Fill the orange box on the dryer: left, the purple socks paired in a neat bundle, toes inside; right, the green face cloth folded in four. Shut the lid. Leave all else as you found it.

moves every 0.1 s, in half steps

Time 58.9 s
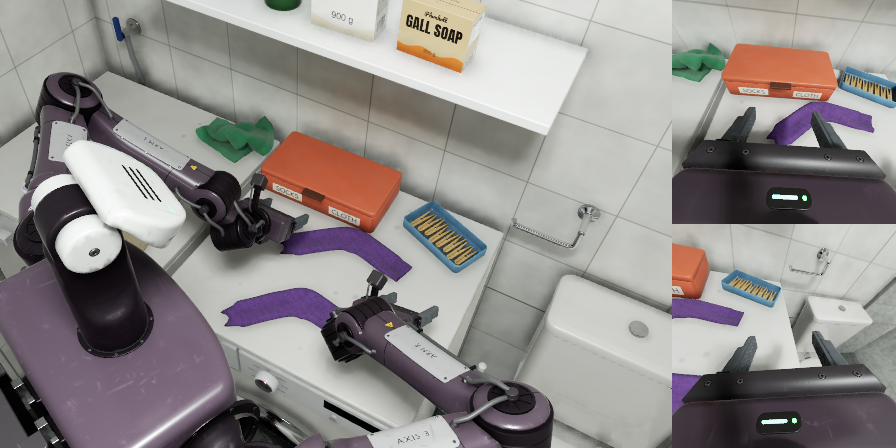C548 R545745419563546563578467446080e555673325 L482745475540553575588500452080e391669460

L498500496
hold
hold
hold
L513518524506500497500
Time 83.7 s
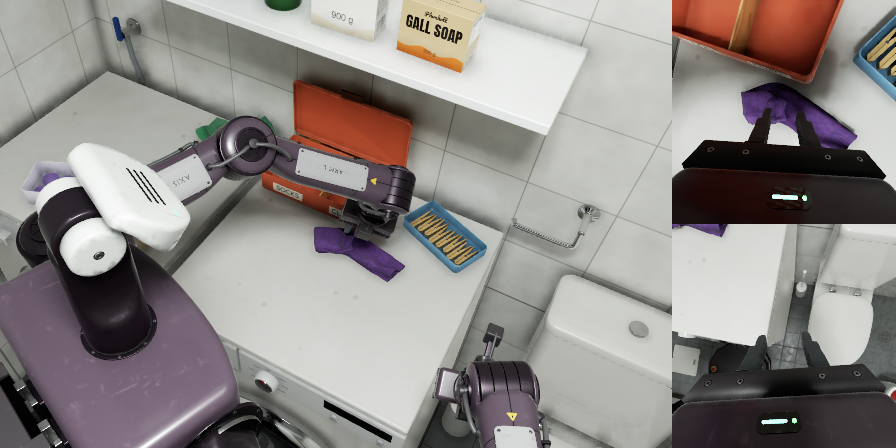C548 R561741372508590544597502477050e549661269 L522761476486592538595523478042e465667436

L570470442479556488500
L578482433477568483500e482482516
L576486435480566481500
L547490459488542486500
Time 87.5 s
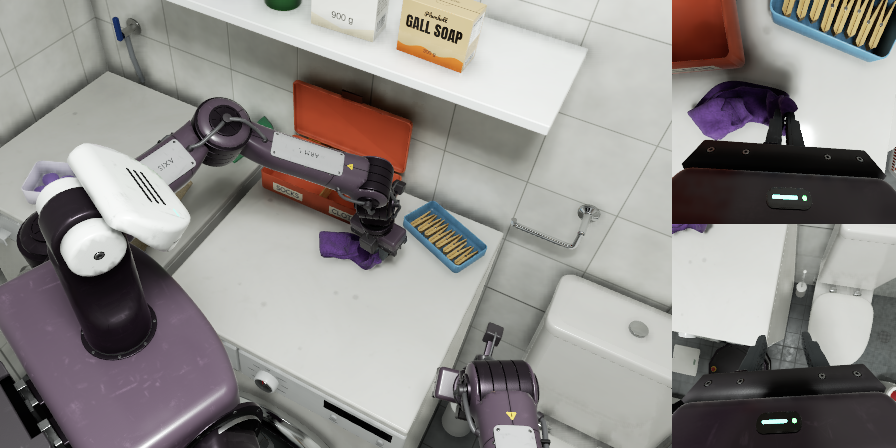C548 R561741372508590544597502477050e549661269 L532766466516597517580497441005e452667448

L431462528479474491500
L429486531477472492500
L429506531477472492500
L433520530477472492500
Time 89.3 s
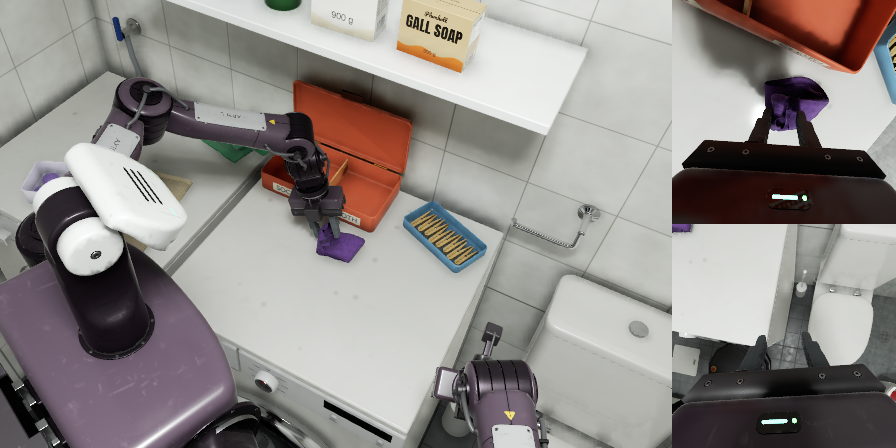C548 R560741372508590544597502477050e549661269 L505767478525597495595474480035e420671461

L446474510500500500540
L451450508501508499540
L470436505506524497540
L494448500514552491540
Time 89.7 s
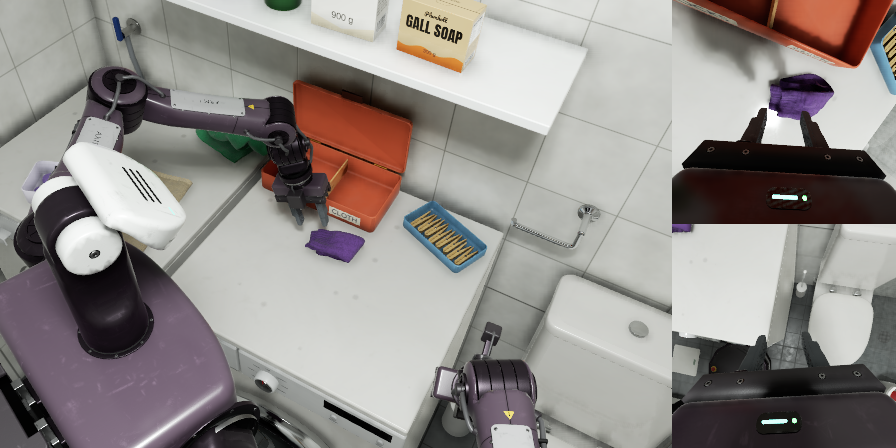C548 R560741372508590544597502477050e549661269 L496758480526596495592473472055e410666462

L513472495521578487540
L523484494525590485540
L523486494528592482535e508480497
L520486494531592482500
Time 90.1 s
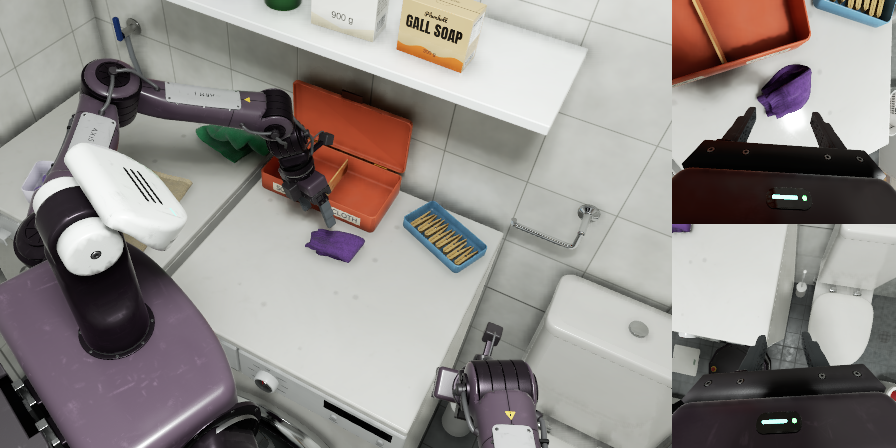C548 R561741372508590544597502477050e549661269 L500753479533594493553476419086e409662461

L520484494534592482500
L520484491534590482500e503500500
L520486494532584484500
L511492497521552490500
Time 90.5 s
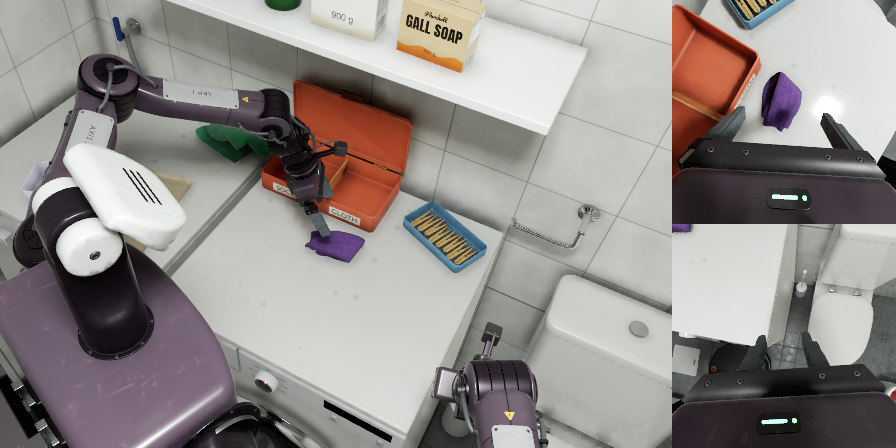C548 R560741372508590544597502477050e549661269 L504750478540591492488497401110e409660461

L503496500507518496500
L499498499
hold
L497498497
hold
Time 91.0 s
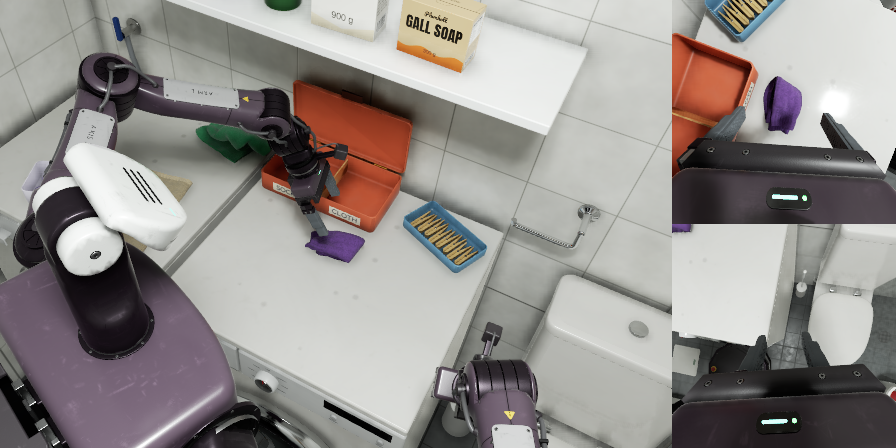C548 R560741372508590544597502477050e549661269 L505750478541591491480500402110e409660461

L501520499500508500496
L511556500500522500500
L516576498500524500500e550544503
L513570498500516500500e540546502
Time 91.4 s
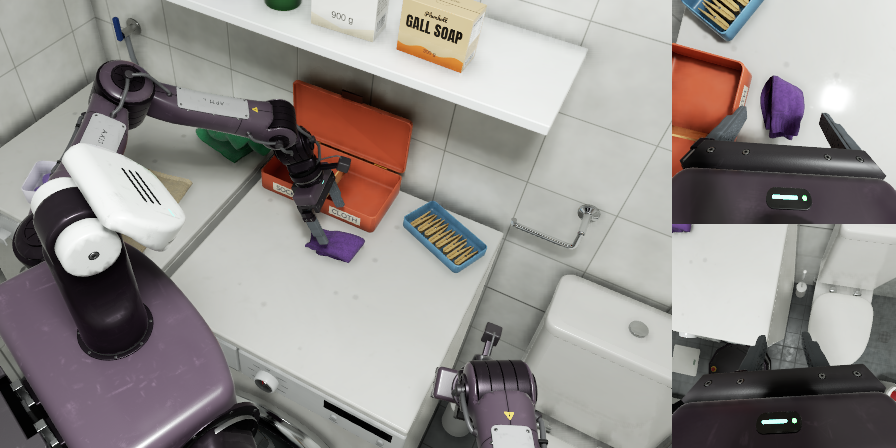C548 R560741372508590544597502477050e549661269 L507760478540591486468500405106e415665462

L507558496
L506550494
L506546494501500499500
L506548494
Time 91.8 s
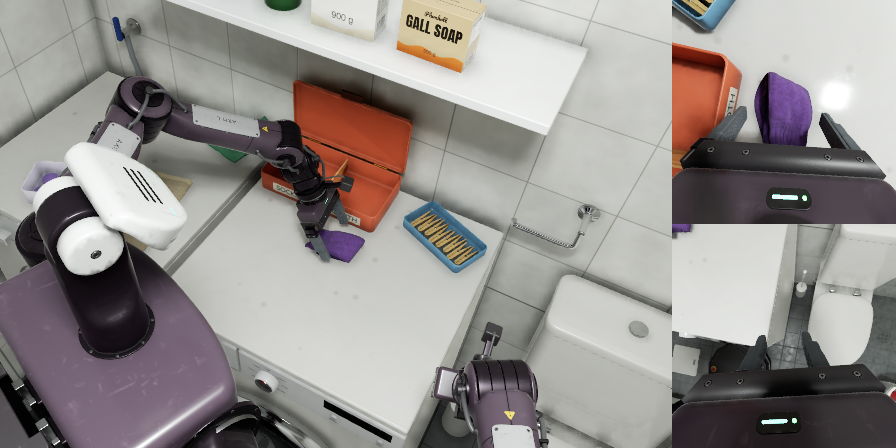C548 R560741372508589544597502477050e549661269 L509772478539591485465500406106e420671461

L506538497
L501518499
hold
hold
L499498499500500500460
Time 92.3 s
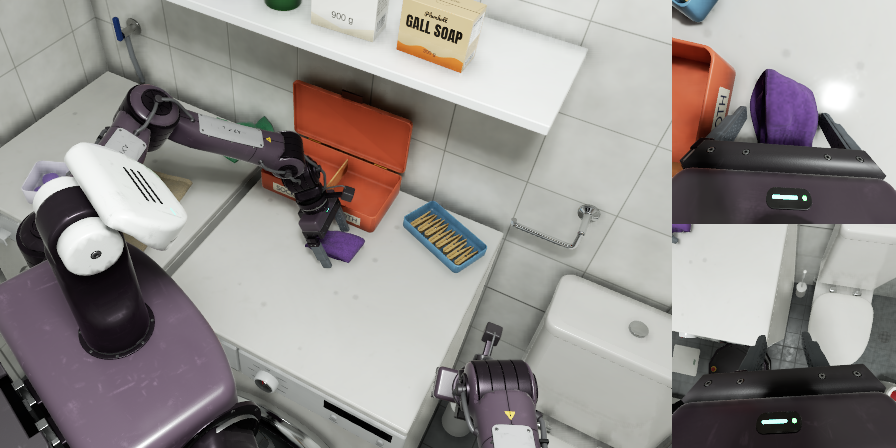C548 R560741372508590544597502477050e549661269 L510777477539591486465500406106e422674461

L499498499500500500460
L499498499500500500460
hold
L497498500500500500460
L497498500500500500460
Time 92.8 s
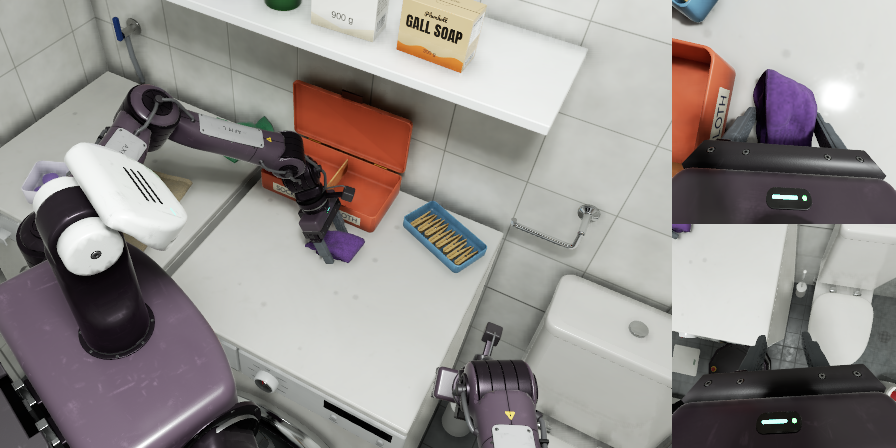C548 R560741372508590544597502477050e549661269 L510777477539591485465500406073e422674461

L497498497500500500490
L497498497500500500490
L499498499500500500490
L499498499500500500490
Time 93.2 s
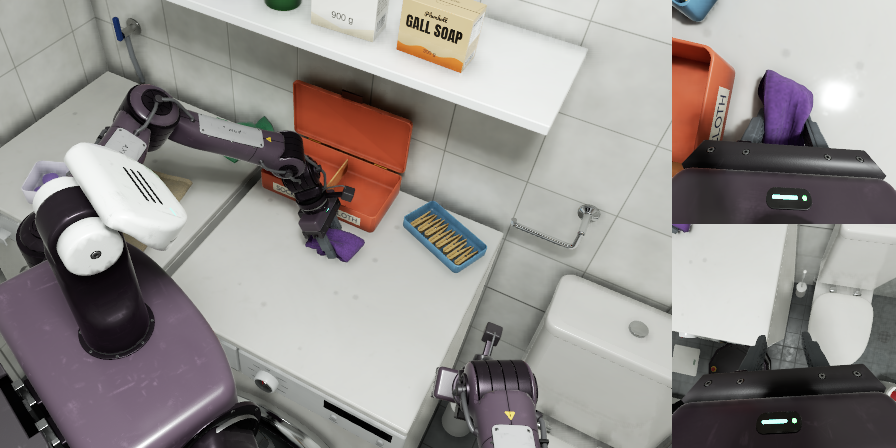C548 R560741372508590544597502477050e549661269 L510777477539591485465500406051e422674461

L499498499501500499490
L499498499501500499490
L497498500500500500490
L499498499500500500490
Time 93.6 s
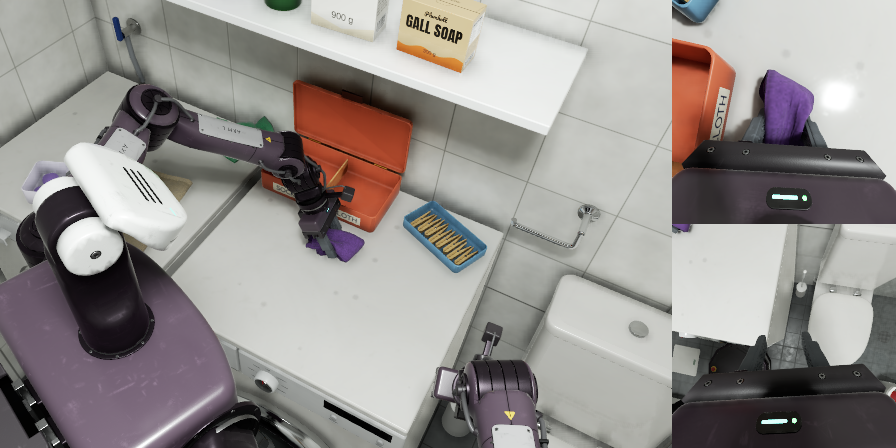C548 R560741372508590544597502477050e549661269 L510777477539591486465500406047e422674461

L499498499500500500490
L499498499500500500490
L499498499500500500490
L497500497500500500490
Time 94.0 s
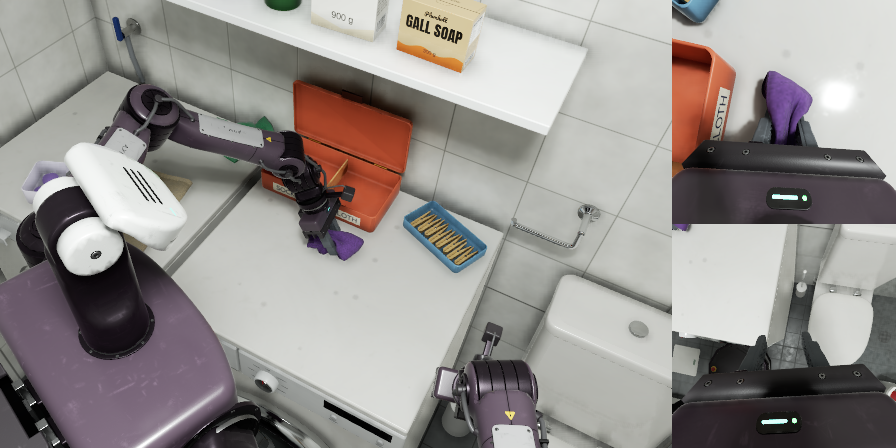C548 R560741372508590544597502477050e549661269 L510777477539591486465500406034e422674461

L496500499500500500490
L497498500500500500490
L499498499500500500490
L499498499500500500490
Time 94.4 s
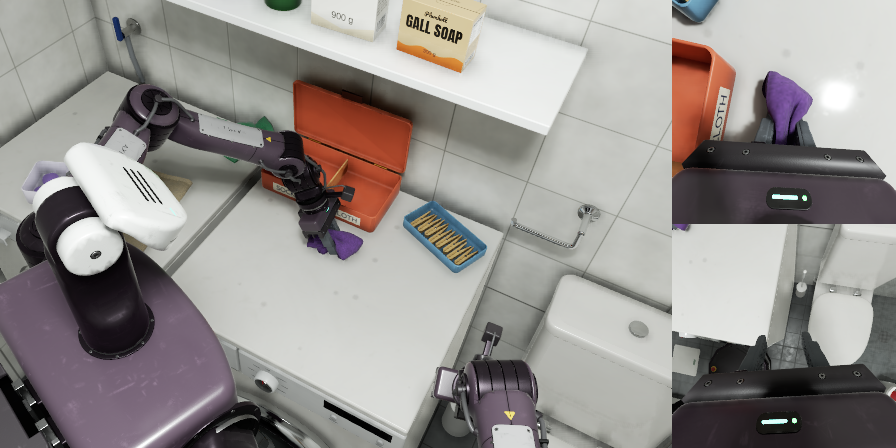C548 R560741372508590544597502477050e549661269 L510777477539591486465500406027e422674461

hold
hold
hold
hold
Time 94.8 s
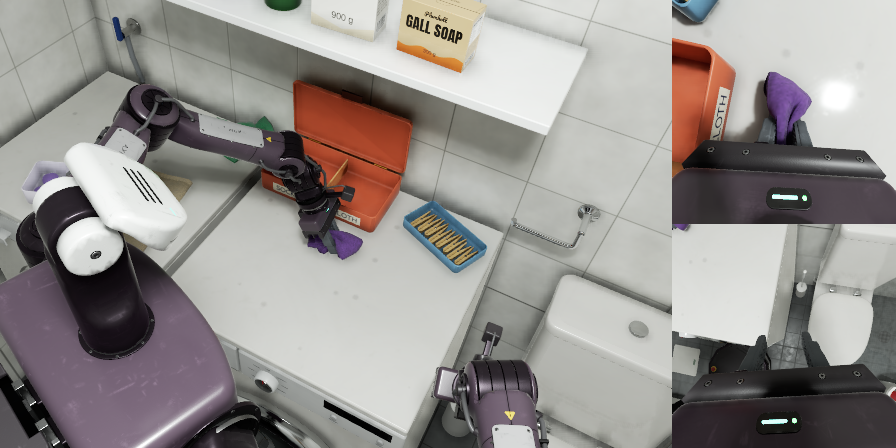C548 R560741372508590544597502477050e549661269 L510777477539591485465500406019e422674461

L499498499500500500503
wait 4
L499500499500500500497
hold
hold
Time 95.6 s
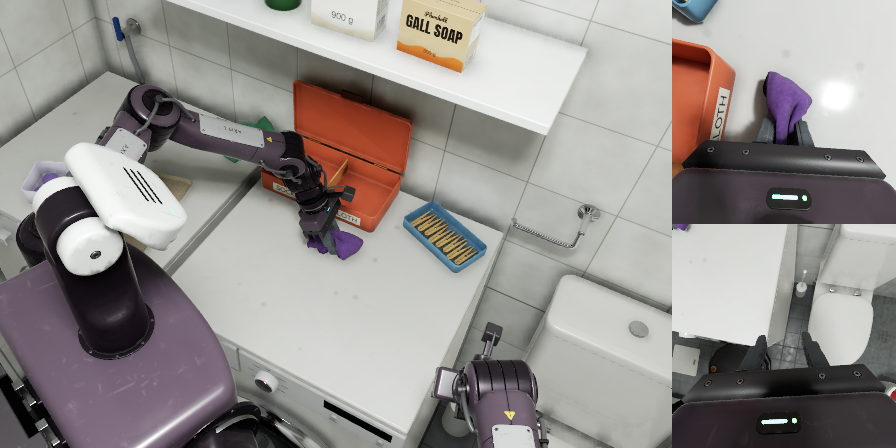C548 R560741372508590544597502477050e549661269 L510777477539591485465500406023e422674461

L496498499501500499509
hold
hold
hold
hold
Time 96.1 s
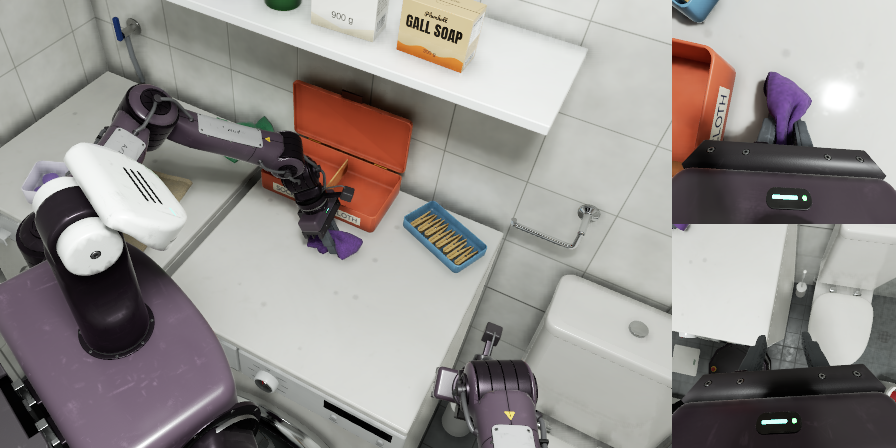C548 R560741372508590544597502477050e549661269 L510777477540591486465501406020e422674461

L501500499
hold
hold
hold
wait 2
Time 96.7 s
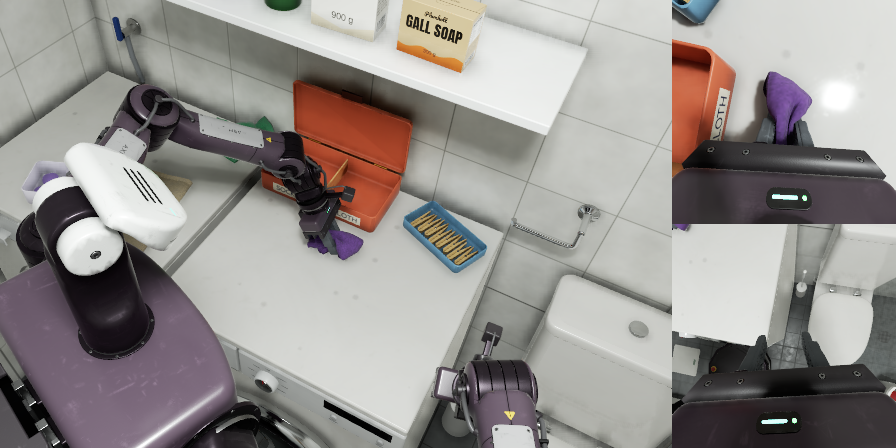C548 R560741372508590544597502477050e549661269 L510777477540591486465501406022e422674461

L495466509499494501500
L492432517499486504500
L492416520500484503500
L489420520500484503500
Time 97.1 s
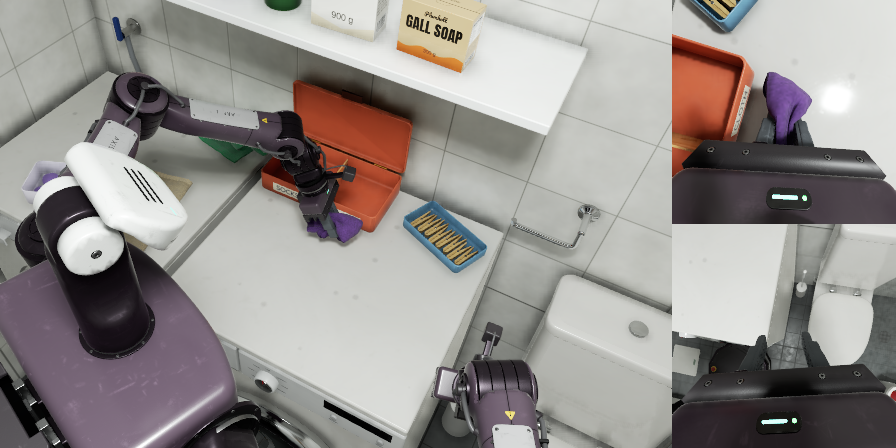C548 R560741372508590544597502477050e549661269 L509764481539591489474499403022e418669461

L486426529500480506500
L485436538500472508500
L478452554500460508500
L472466570502448507500
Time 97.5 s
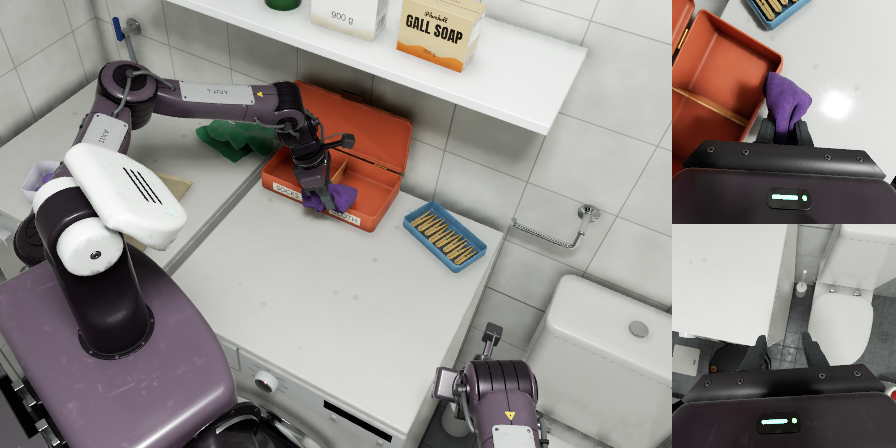C548 R561741372508590544597502477050e549661269 L505752491535594499500499400022e415663461

L469476581503440506500
L466482587504436504500
L465490588504434501500
L465496588507434498500
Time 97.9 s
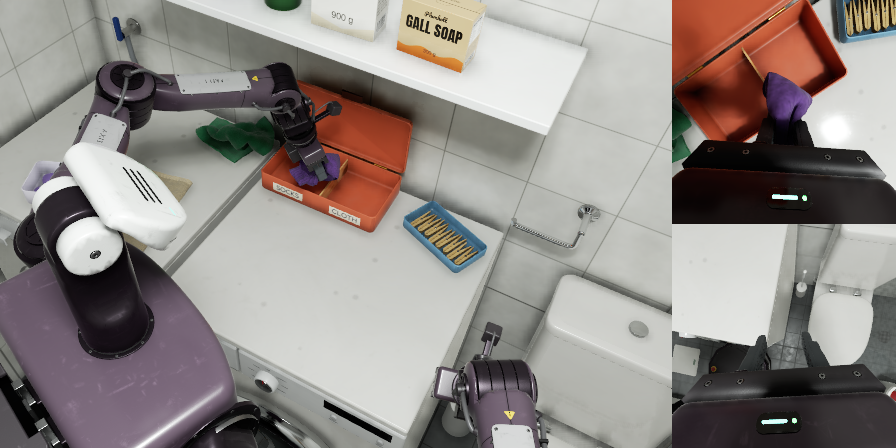C548 R560741372508590544597502477050e549661269 L498748511529594517547502412022e415663461

L466504587508434494500e517510500
L466510587508434491500
L466514590510436487500
L469516581510440487500
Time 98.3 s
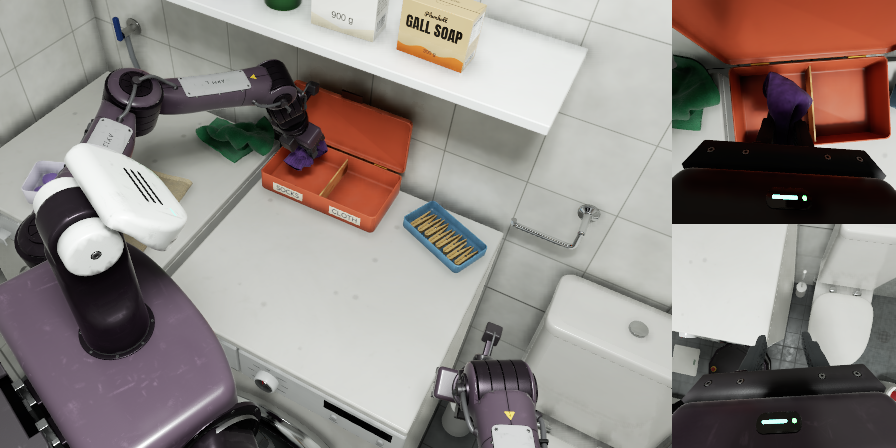C548 R560741372508590544597502477050e549662269 L491751530523590536583501445022e417667461

L478510549507462493500
hold
L499496499
hold
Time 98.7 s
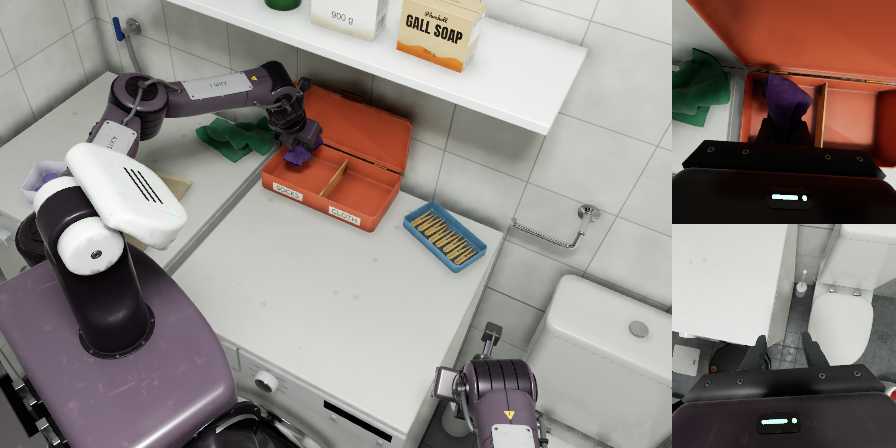C548 R560741372508590544597502477050e549662269 L489752535520589540589500454022e419669461

hold
hold
hold
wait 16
L498524496
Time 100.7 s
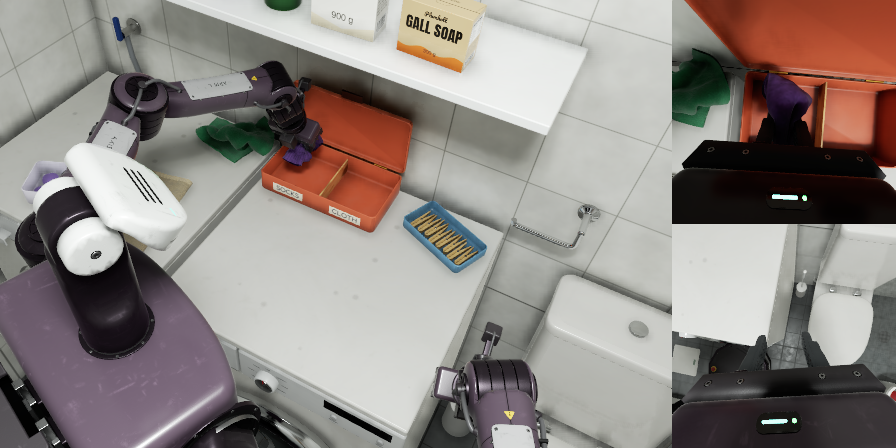C548 R560741372508590544597502477050e549662269 L489752535520589540589501454022e419669461

L498550496
L499560499
L500554500501500499500
L497548497
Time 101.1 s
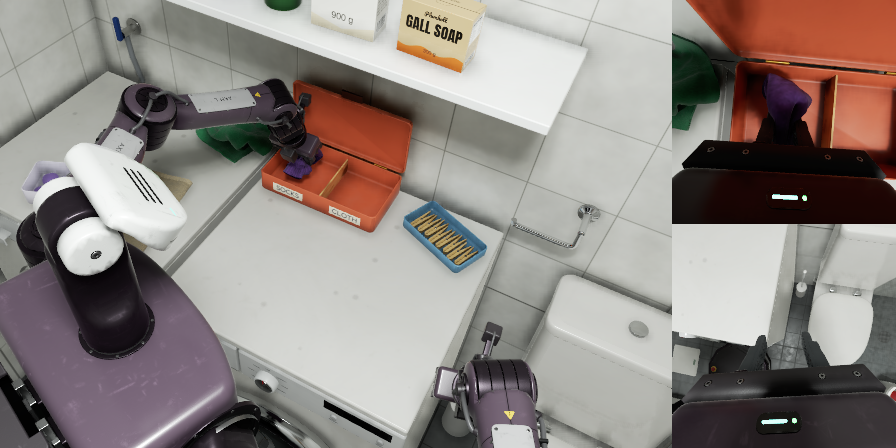C548 R560741372508590544597502477050e549662269 L490764535520589540589500454022e421675461

L496544496
L498542496
L500540497500500500540
L499524499500500500540
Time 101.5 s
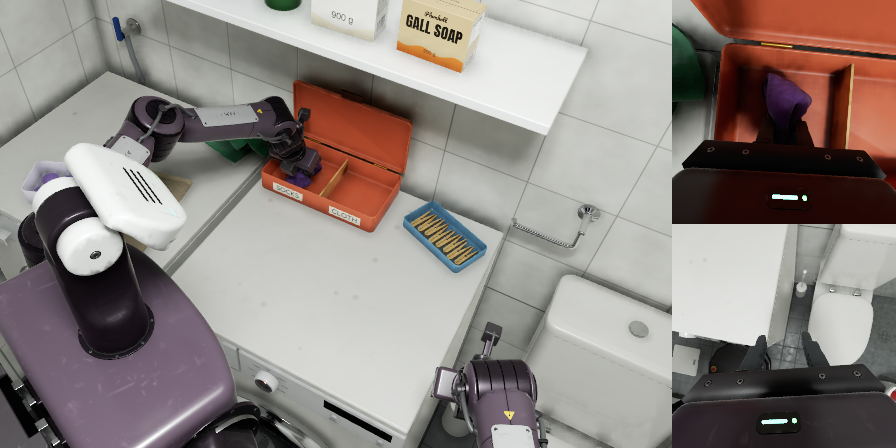C548 R560741372508590544597502477050e549662269 L490774534520589540589500454022e424681460

L499506499500500500540
L497500497500500500540
L497500497500500500540
L497498497500500500540
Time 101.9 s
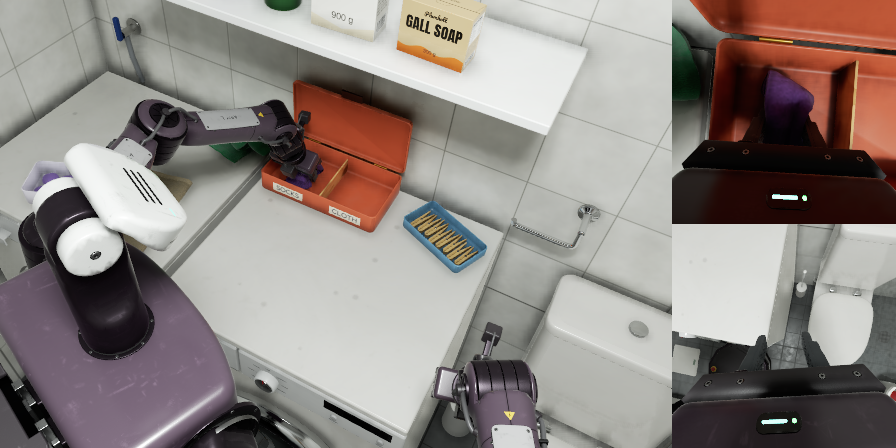C548 R560741372508590544597502477050e549662269 L490775534521589540589500454045e425681460

hold
hold
hold
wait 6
L498496496
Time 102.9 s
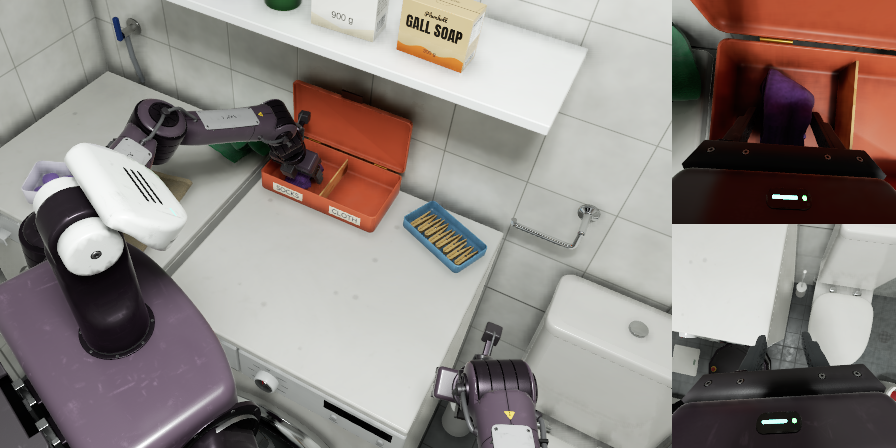C548 R560741372508590544597502477050e549662269 L490775534521589540589500454077e424681460

hold
hold
hold
L496468493
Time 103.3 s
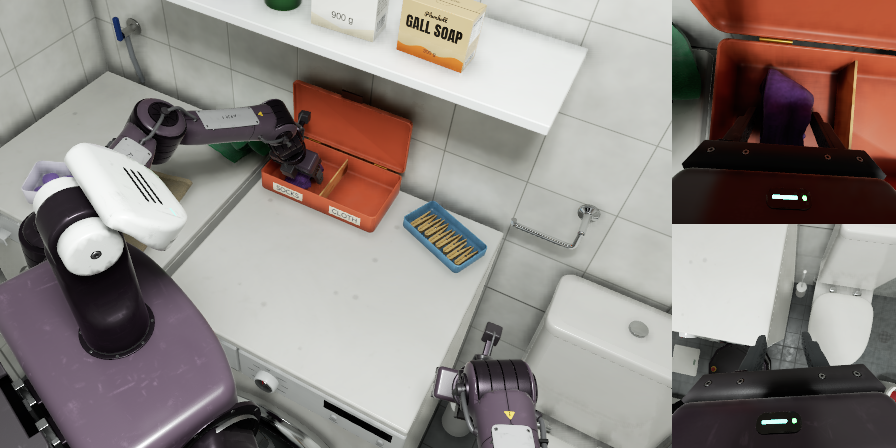C548 R560741372508590544597502477050e549662269 L490774534520589540589500454077e424681460

L491440489
L487426485501500499500
L481426485503500497500
L467422488507500496500e441458504
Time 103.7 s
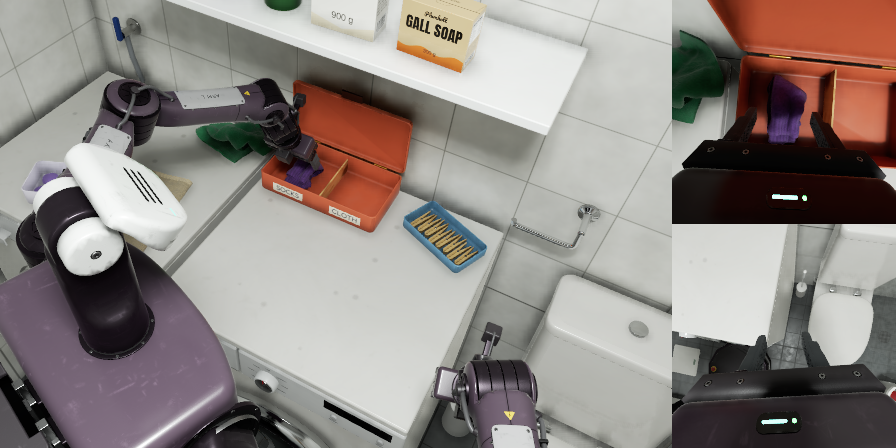C548 R560741372508590544597502477050e549662269 L487758532522588542589500454077e415673462

L450418488511500494500
L440416487514500491500
L442420488514500491500
L463450492508500494500
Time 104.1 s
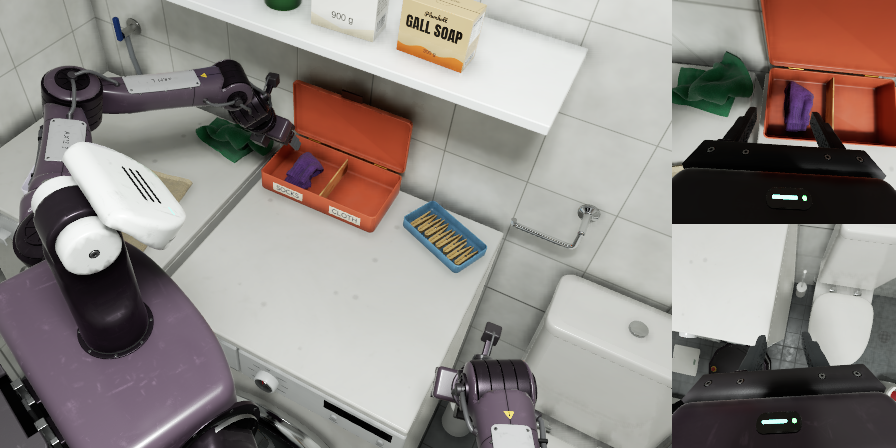C548 R560741372508590544597502477050e549661269 L475741529527582551589499454077e393666460

hold
hold
L503500500
hold
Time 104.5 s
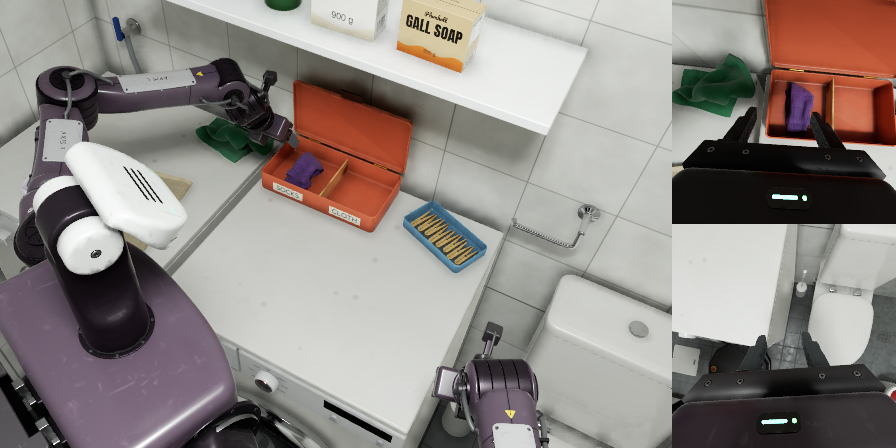C548 R561741372508590544597502477050e549661269 L475741530527582551589499454077e391666460

hold
L496494496
L497496497
L499498499
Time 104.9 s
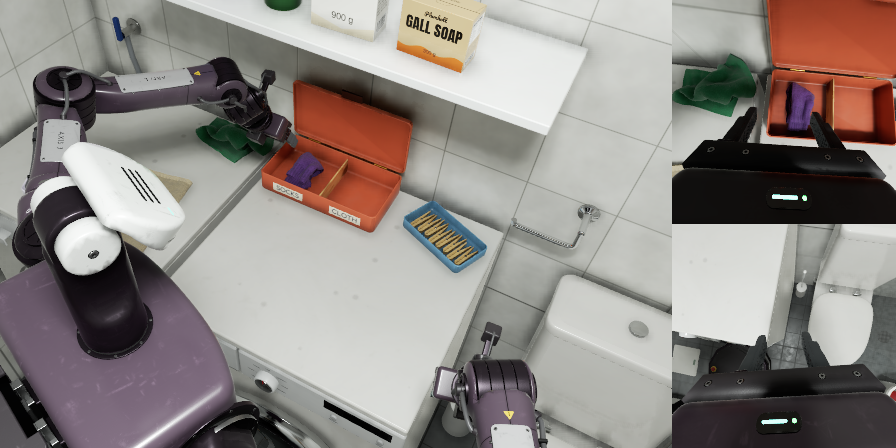C548 R560741372508590544597502477050e549661269 L474741529527582551589499454077e391666460

hold
hold
hold
L461518509503516500465
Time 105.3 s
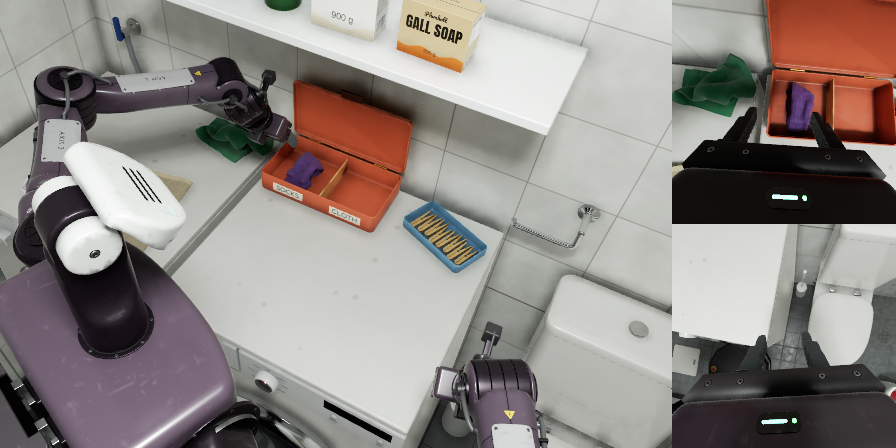C548 R560741372508590544597502477050e549661269 L474741530528582551588499452077e391666460

L424540521506530500500
L404550527508536500500
L407550527510538498500
L411548526510536498500
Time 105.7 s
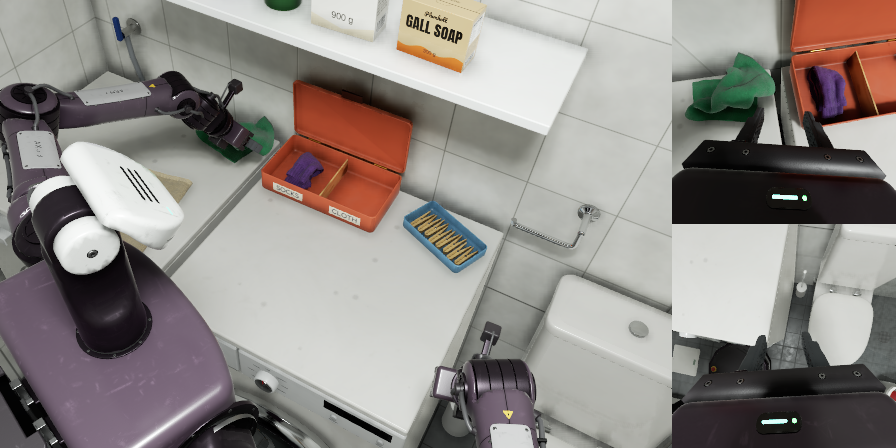C548 R560741372508590544597502477050e549661269 L454752536541579546572503431049e376671455

L414548526511534500500
L414548526513534498500
L417544523514532497500
L447524512510520498500
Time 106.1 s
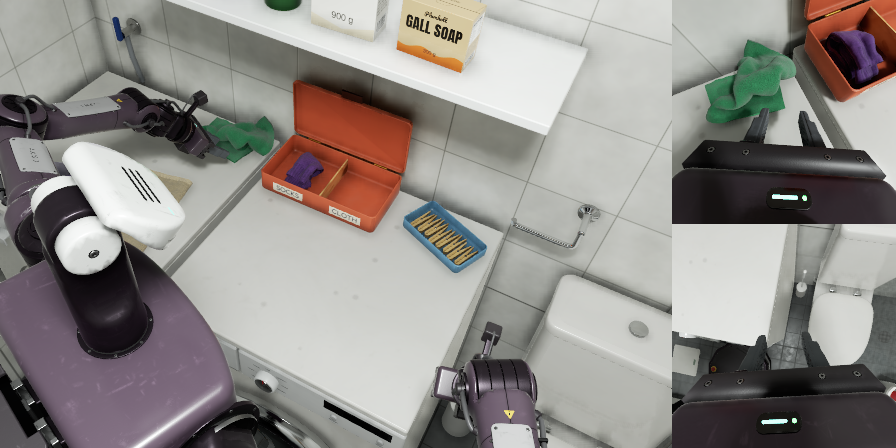C548 R560741372508590544597502477050e549661269 L436762541552574542554509416042e369674451

hold
hold
L504496496500500500500
hold
